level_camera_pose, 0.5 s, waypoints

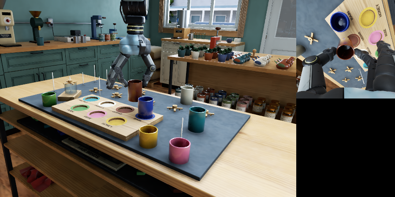R -45 219 843, 0 100 -1, -96 0 -28, 50, tips 0 -38 175, 30 99 175, 0 35 177, -30 95 176. Camera 365, 1 32 95, 100 -3 0
R489555461500600499404500472050t500500500i500500500m500500500r500500500

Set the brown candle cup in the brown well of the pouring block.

R479560459500600499404500472035t500514497m500480495r500501499
